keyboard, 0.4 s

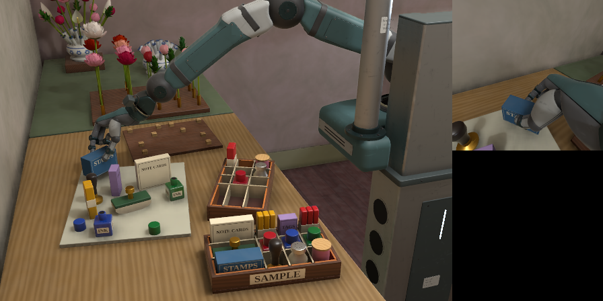R -339 557 1142, -34 82 -46, -81 0 59, 19, tips 15 22 124, 15 69 125, 7 44 66. Base. Camera 637, -1 44 90, 100 2 0

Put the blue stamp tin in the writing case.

> d21 r78 s8 i1 q1 x15 middle 0 0 -2
